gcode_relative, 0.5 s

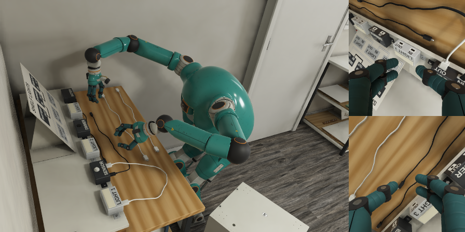R 596 -149 149, -7 4 -100, 64 76 -1, 29, tips 0 -23 145, 12 22 147, -12 22 146. L 552 201 155, 65 -45 -61, -1 80 -60, 29, tips 0 24 145, 12 -22 147, -12 -23 147. Base. Camera 764 1150 985, -35 -74 -57, -93 34 13

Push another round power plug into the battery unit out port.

T1 G91 G1 X-3.5 Y-37.5 Z-6.0 A-0.5 B0.3 C-2.8 S20.8
T1 M100 (thumb) 0.0 2.3 0.2
T1 M100 (index) 0.0 -2.3 -1.0
T1 M100 (middle) 0.0 -1.7 0.2
